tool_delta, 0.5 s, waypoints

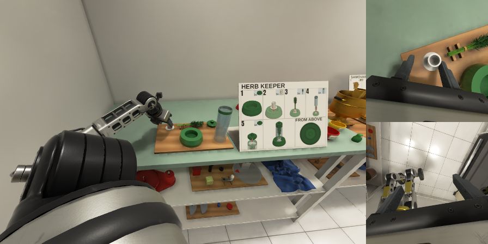R 413 178 -244, 0 100 0, 56 0 -83, 110. L -91 383 578, 25 83 50, 89 0 -45, 56. Base. Head 56 33. Camera 432, 0 55 84, 100 0 0

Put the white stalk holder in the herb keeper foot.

R500500500 L506506504499500501500 B500500500
